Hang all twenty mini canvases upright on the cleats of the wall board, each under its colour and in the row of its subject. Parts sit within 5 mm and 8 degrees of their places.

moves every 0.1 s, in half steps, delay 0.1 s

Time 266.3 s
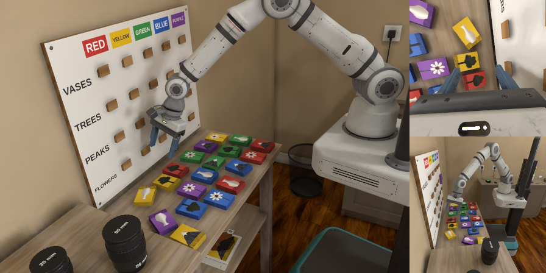C529 R451640477467594495419474553072e546531483

R468534450505468478500
R467536452503468479500
R465538451502468481500
R466542454504468482500
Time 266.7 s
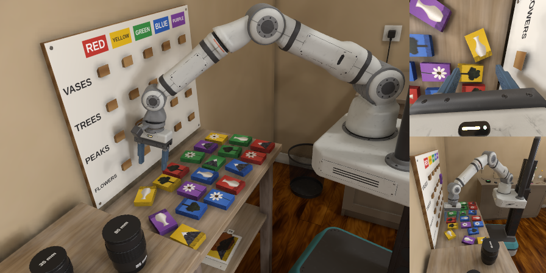C529 R444647466484599493406488532072e536547478

R466546458503468484500
R474542471501474487500
R482532485501482492500
R491516496
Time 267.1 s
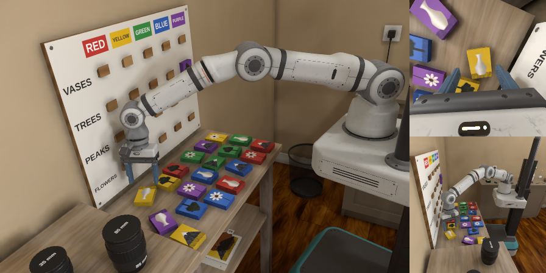C529 R438657458499600493400499510072e527570474

R496506498500498500500
hold
hold
R498528499
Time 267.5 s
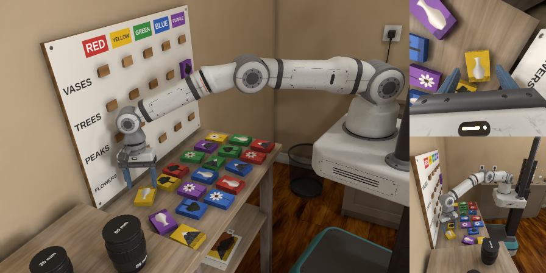C529 R437659457501600493400501506072e526576473

R500556500500498500500
R500562500
R500542500499500502482
R500522500
